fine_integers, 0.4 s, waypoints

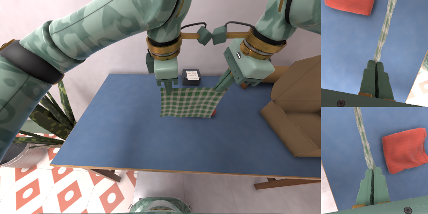R 443 -185 1083, 20 12 -97, 98 0 21, 2. L 443 -25 1081, 20 -13 -97, -98 0 -20, 2. Base. Head 0 49. Camera 177 0 1292, 66 0 -75, 0 -100 0
44319,-18500,108258,21559,21730,3587,194,44341,-2500,108088,-21512,21824,-3600,192,0,0,0,10,8507

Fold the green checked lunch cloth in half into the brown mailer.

44377,-18643,108221,21548,21703,3554,0,44381,-2422,108069,-21493,21789,-3539,66,4,-9089,29,15,8507
